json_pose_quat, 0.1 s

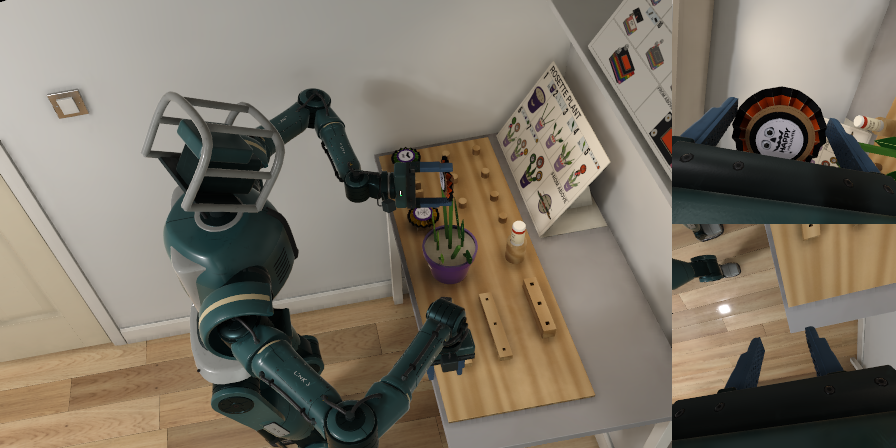R 429 -282 221, 0 0 -100, 100 -1 0, 50. L 532 106 368, 97 -23 0, -1 -2 -100, 104. Base. Camera 229 -1003 1609, 2 65 -76, 98 -15 -10
{"right": {"position": [0.429, -0.282, 0.221], "rotation": [0.000, -0.712, -0.702, 0.001], "gripper": 0.050}, "left": {"position": [0.532, 0.106, 0.368], "rotation": [0.434, -0.445, 0.551, -0.557], "gripper": 0.104}, "base": [0.000, 0.000, 0.000]}

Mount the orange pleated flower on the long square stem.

{"left": {"position": [0.533, 0.105, 0.366], "rotation": [0.434, -0.445, 0.550, -0.558], "gripper": 0.100}}
